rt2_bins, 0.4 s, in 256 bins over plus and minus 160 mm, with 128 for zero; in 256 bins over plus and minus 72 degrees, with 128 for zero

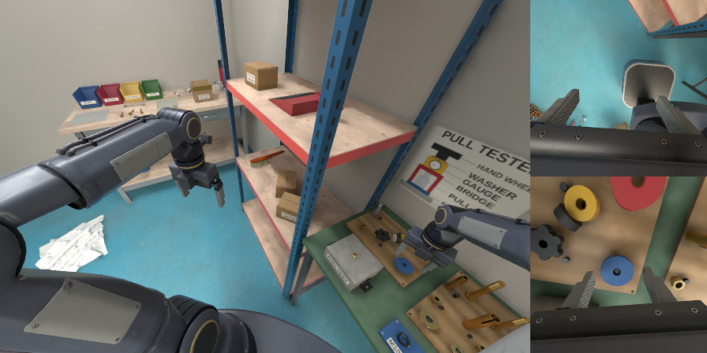R 466 -344 53, 0 0 -100, -51 -86 0, 68. L 331 314 267, 0 0 -100, 0 -100 0, 110. Base. Camera 52 27 666, 71 24 -66, 33 -95 0

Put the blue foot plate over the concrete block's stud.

0 126 132 120 128 128 128 98 128 128 128 128 128 128 0 128 128 128
